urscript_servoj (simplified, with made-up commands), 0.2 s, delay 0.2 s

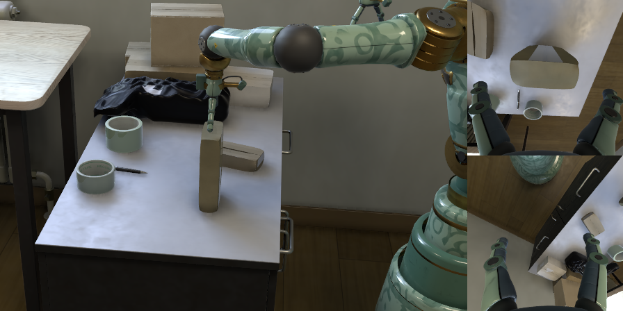R joints 108 11 -85 99 101 -96 -2, 354 54 968, 0 0 -100, 0 100 0, 83, tips 0 -50 96, 0 49 97. L joints -62 97 55 85 94 -75 -35, 350 459 826, -1 -1 -100, -81 58 0, 83, tips 0 67 85, 0 -65 87. Torso joints 294. Camera -876 1205 1502, 74 -48 -47, -53 -85 5
right: servoj([1.8777, 0.2005, -1.4750, 1.7200, 1.7701, -1.6740, -0.0336])
right: rq_move(0)
right: set_thumb([0.000, -0.050, 0.096])
right: set_index([0.000, 0.049, 0.097])
left: servoj([-1.0893, 1.6856, 0.9520, 1.4906, 1.6373, -1.3164, -0.6069])
left: rq_move(0)
left: set_thumb([0.000, 0.067, 0.085])
left: set_index([0.000, -0.065, 0.087])
set_torso([0.294])

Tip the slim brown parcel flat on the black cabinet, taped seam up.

left: servoj([-1.0561, 1.7419, 0.7606, 1.4576, 1.6966, -1.1624, -0.6153])
left: set_thumb([0.000, 0.064, 0.087])
left: set_index([0.000, -0.062, 0.088])
